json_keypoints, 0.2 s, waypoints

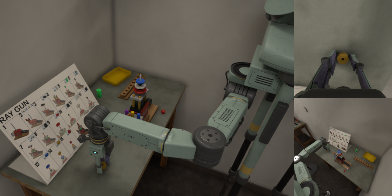R 623 416 791, 0 0 -100, -22 98 0, 40. Base. Camera 244 870 1571, 33 -72 -61, -89 -45 6
{"arm": {"points": [624.0, 416.9, 910.8, 630.1, 387.1, 790.9, 616.9, 445.9, 790.8]}, "base": [0.0, 0.0, 0.000]}

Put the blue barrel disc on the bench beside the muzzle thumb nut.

{"arm": {"points": [624.0, 416.9, 914.9, 630.0, 387.1, 795.0, 617.0, 445.9, 794.9]}, "base": [0.1, 0.0, 0.000]}
